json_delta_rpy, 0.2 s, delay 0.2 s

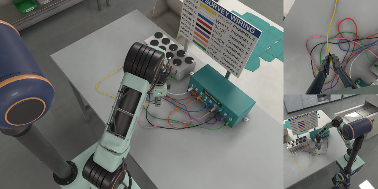R 443 210 75, 0 0 -100, 59 81 0, 10. Base. Camera -12 -254 1134, 33 43 -84, 78 -63 -2

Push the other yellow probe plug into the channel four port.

{"arm": {"position": {"x": 37.1, "y": -33.4, "z": 0.9}, "rotation": {"roll": -0.1, "pitch": -0.4, "yaw": 10.2}, "grip": 0.00}}
